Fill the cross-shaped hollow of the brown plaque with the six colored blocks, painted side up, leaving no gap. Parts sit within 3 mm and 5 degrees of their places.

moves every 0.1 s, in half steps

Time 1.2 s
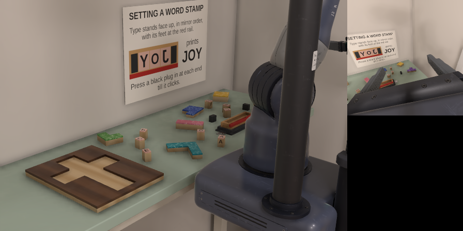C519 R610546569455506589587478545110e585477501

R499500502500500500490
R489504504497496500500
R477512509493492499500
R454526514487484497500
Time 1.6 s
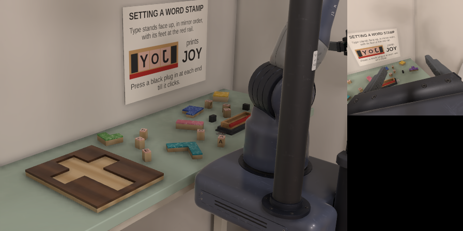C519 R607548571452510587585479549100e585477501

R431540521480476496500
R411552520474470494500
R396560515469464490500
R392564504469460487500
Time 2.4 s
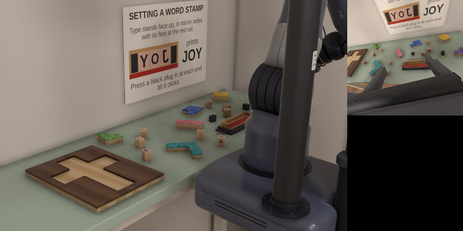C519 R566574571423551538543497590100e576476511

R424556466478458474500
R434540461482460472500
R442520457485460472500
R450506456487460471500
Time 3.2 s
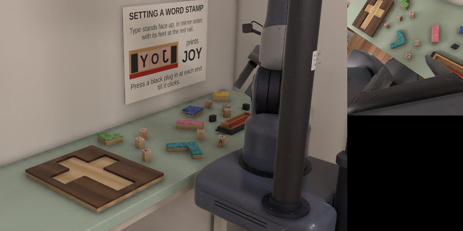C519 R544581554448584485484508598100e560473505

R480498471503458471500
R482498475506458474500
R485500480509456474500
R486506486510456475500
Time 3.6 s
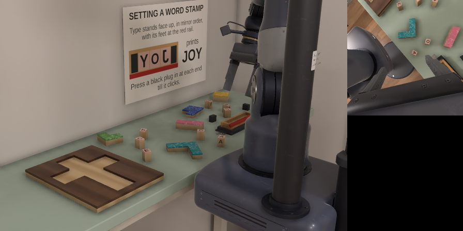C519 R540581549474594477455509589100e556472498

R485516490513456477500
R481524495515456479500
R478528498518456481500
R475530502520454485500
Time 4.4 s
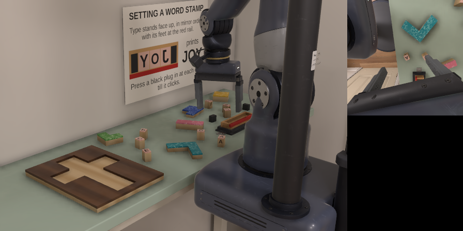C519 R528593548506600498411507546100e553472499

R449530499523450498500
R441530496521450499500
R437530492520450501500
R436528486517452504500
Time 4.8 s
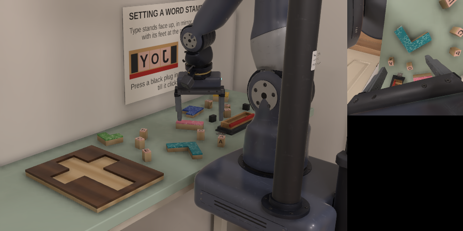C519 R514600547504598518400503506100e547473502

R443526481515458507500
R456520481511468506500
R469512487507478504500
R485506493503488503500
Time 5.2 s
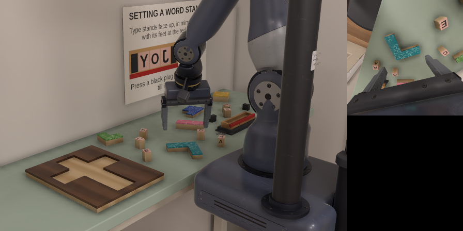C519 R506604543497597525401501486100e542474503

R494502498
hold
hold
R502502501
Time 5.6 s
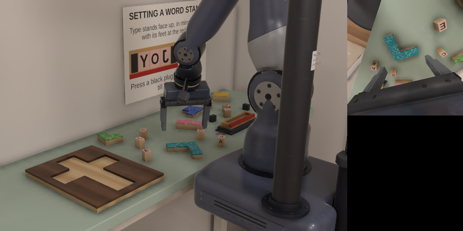C519 R505604543496597525401500484100e541474503

R496518502502498501500
R492534504502496501500
R493544505
R497548503
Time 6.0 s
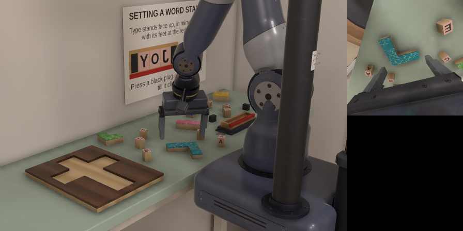C519 R504612544495596526402500482100e534476509

R499540502
R500530500
R501516498
R501508498
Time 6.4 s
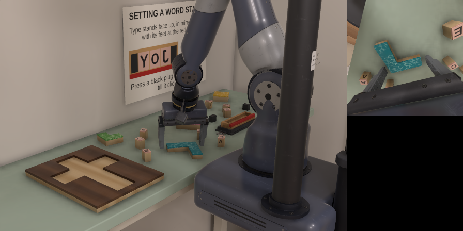C519 R504618544495597526402500482100e526480514

hold
hold
hold
R502498501500500500476
hold
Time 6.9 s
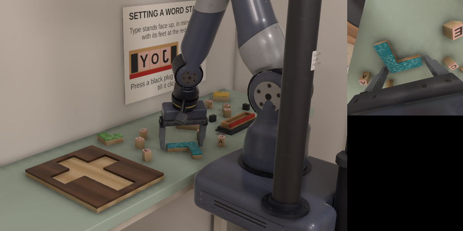C519 R503618544495596526402500482095e526480515

hold
hold
hold
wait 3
R502478501
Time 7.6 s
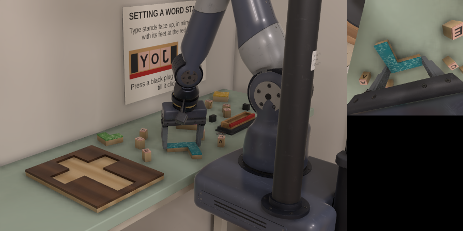C519 R503618544495596526402500482082e526480515

R500456500
R497446495500494500500
R490450490500484500500
R481458482500472500500
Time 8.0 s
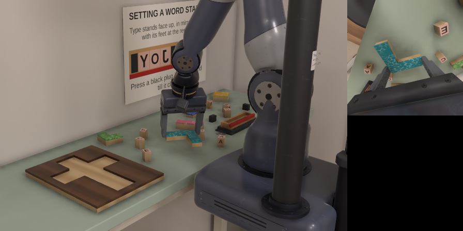C519 R502608543494596526403500477082e537475506

R473470473500462500500
R463484467500450500500
R458496463499444502500
R455500460499440502500
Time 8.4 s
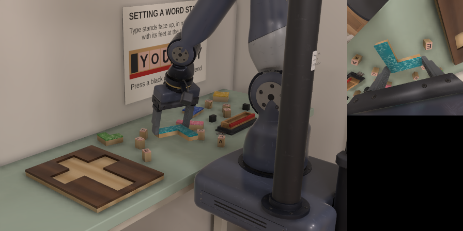C519 R495604536485596522417500444082e541474501

R457500461500440500500
R458500460498440499500
R456500459498440499500
R455500460500440500500
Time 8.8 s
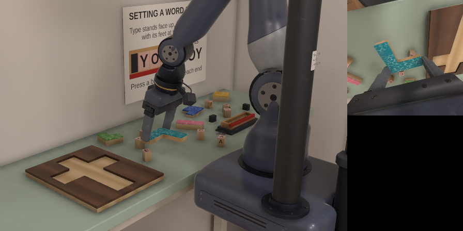C519 R486604528478596515444500417082e538474501

R455500460499440502500
R456498459499440502500
R456498459500440500500
R456500459500440500500
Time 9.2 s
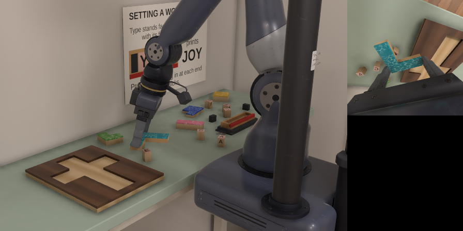C519 R475604518474596503491500400082e534475501

R455500460498438499500
R457498461498440499500
R457498461499440502500
R457498461499440502500
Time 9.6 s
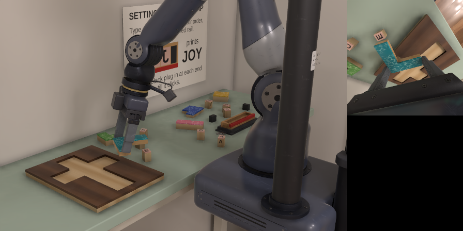C519 R465604509476597491536500407082e527477501

R457500461500442500500
R461502465500448500500
R469506472499456502500
R478514479499468502500
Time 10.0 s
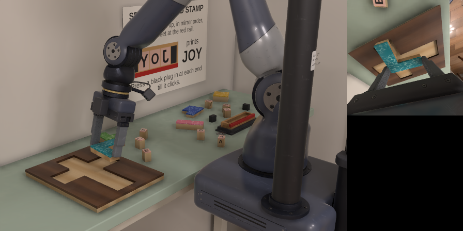C519 R457604502481596482569500427082e519480501

R487522487500480500500
R494524495500490500500
R500524500
R502516501
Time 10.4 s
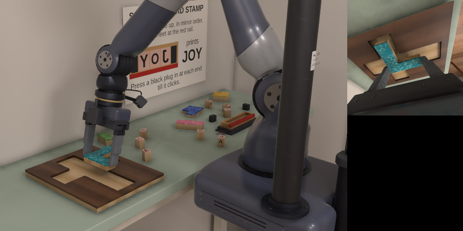C519 R455610500483596480576500435082e513483502

hold
hold
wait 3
R504498501
hold
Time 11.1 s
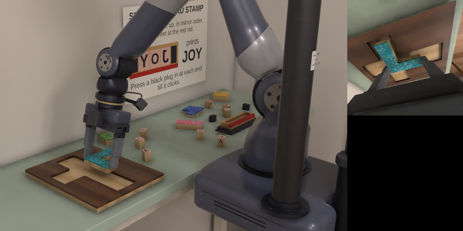C519 R455611500483596480575500434082e512484502

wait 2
R503500500
R507502498502498501500
R508506499
R506508499
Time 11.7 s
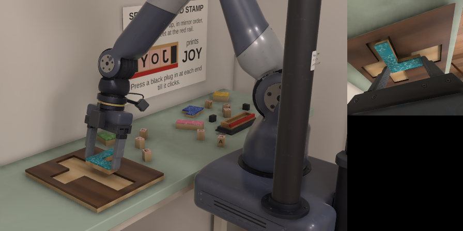C519 R456611500483597480576501435082e512484502

R503510500
R502510501
R502508501
R504506501
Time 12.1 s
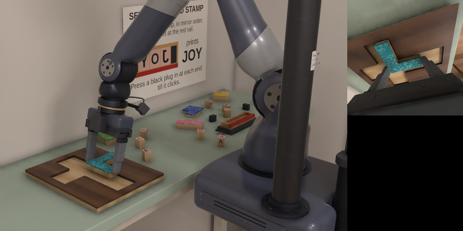C519 R456614500483597481576501435082e511485502

R504506501
R504506501
R502506501
hold
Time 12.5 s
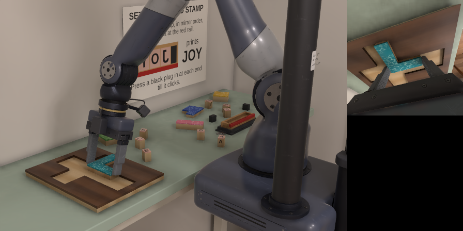C519 R456615500483596480576500435082e510485503

R502498501
hold
hold
hold
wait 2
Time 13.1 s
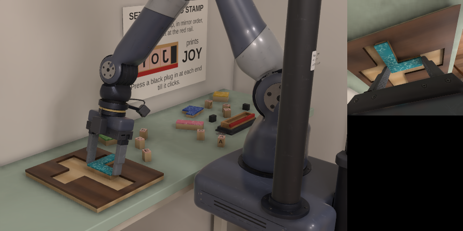C519 R456615500483597481576500435082e510485503

R503500500499500502510
R503500500499500502506
R502498501500500500500
hold
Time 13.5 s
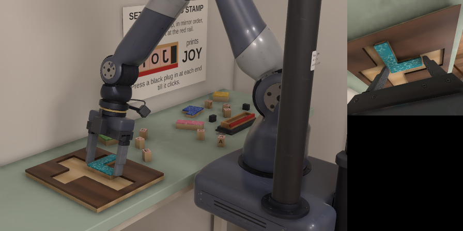C519 R456615500482596480576501435088e510485503

R502490501
R503474500
R505464507502500501500
R512460517504498501500
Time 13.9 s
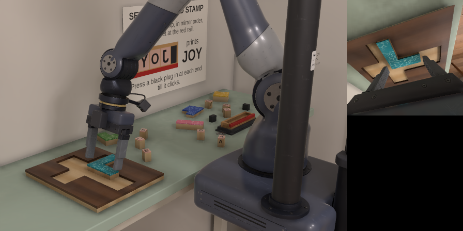C519 R457610500482596481576501435088e514483502

R520464535507498501483
R531472554512496502500
R541484573516494503500
R548494589519494502500
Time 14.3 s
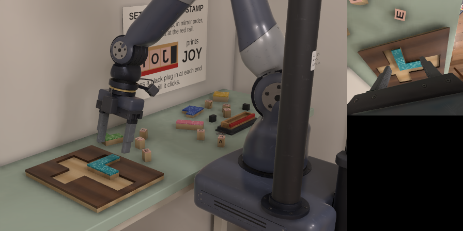C519 R462604511481597488578507438071e523479503

R555498597520494501500
R553500599520494501500
R555500600520494501500
R555500597520492498500
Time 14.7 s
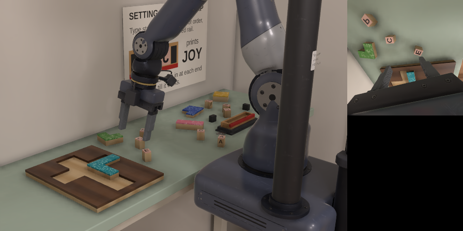C519 R472604530480598499580516442071e529477508

R553500599520492498500
R553500599517494498500
R555500600517494498500
R553500599517492496500
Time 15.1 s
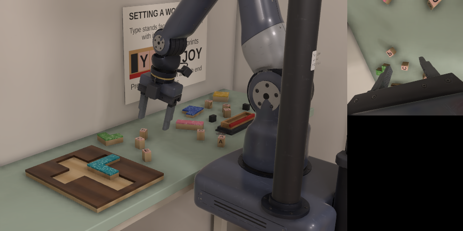C519 R485604553481597512583523450071e533477514

R553500599515492494500
R553500599515494494500
R555500600515494494500
R553498599514492493500
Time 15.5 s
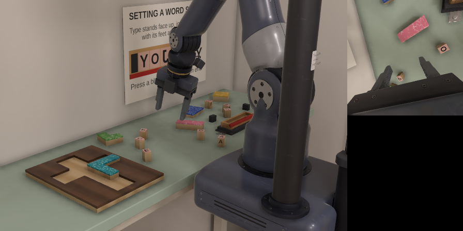C519 R497604575483596521587525457071e536479522

R553500599512492492500
R554500601512494492500
R552500600511494493500
R552498597509494492500
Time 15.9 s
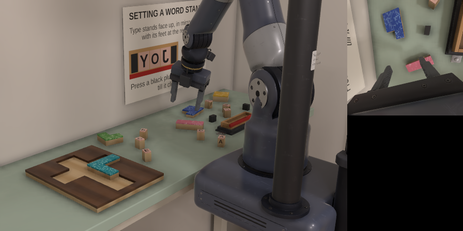C519 R508604596487595528590523464071e539482531

R553500599509494489500
R552500597509494489500
R553500599506492489500
R555498597506492489500
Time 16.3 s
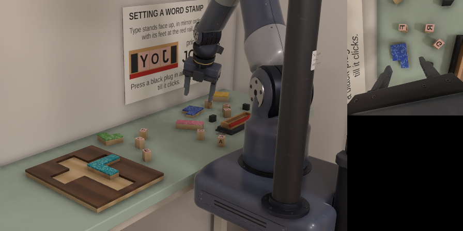C519 R519604617492594532594518470071e542488542

R553500599506494487500
R552502597506494487500
R552504597503494487500
R555506597503494487500
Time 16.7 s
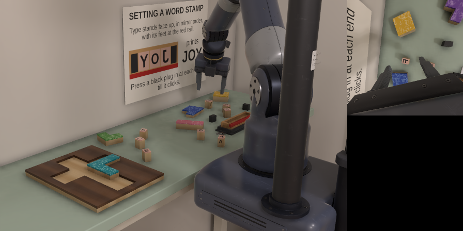C519 R531605639499594534596510475071e545497554

R550508590503494487500
R543510580502496488500
R533508564500496490500
R522504542
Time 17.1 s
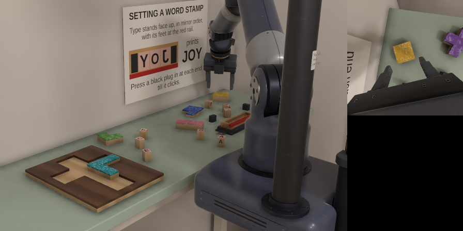C519 R540607656506594535598502479071e547508564

R513500521503500497500
R505500507501500498500
R500500500
hold
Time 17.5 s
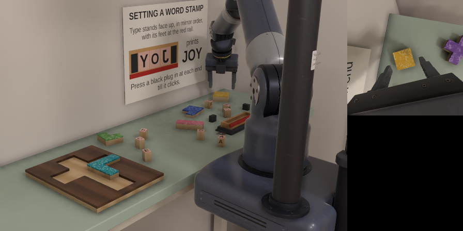C519 R542608659507593535598500479071e548510566

hold
hold
hold
R498496496
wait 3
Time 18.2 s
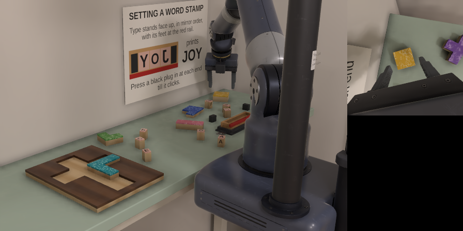C519 R541607659507593535598501479071e548510566

R500512500
R499526502501498498500
R497534503
R497534500
